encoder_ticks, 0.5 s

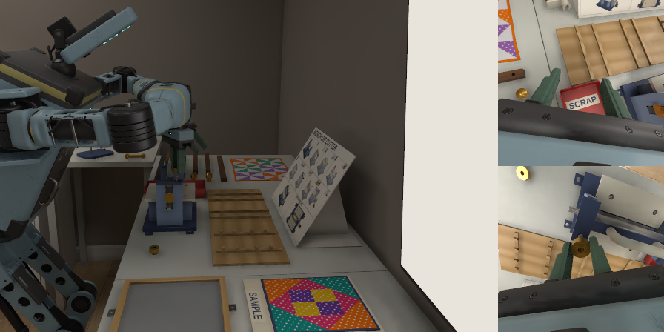R joints 121 33 -85 112 -83 96 -131, 443 -115 191, -1 0 -100, -50 87 0, 26. L joints 142 68 -124 131 55 -43 -127, 512 242 169, 63 -31 -71, -44 -90 0, 61. Torso joints 407. Base. Camera 491 -1409 554, 12 96 -26, 99 -12 2
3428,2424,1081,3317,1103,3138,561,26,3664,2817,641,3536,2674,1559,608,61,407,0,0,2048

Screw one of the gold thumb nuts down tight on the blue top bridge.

3412,2430,1072,3327,1086,3127,564,0,3664,2817,642,3536,2673,1559,608,61,407,0,0,2048
